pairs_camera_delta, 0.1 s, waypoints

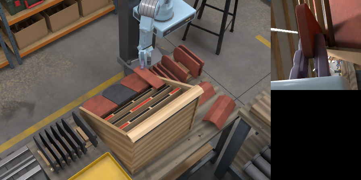R 40 -115 2020, -10 71 -69, 11 70 71, 10. Base. Camera 1723, 2 -59 -81

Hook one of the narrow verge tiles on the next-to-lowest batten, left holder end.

position x=-4 y=+7 z=+13 rotation rx=-1.1 ry=+0.4 rz=+0.1 grip=-10 | base forward=+0 left=-1 turn_left=+0.0
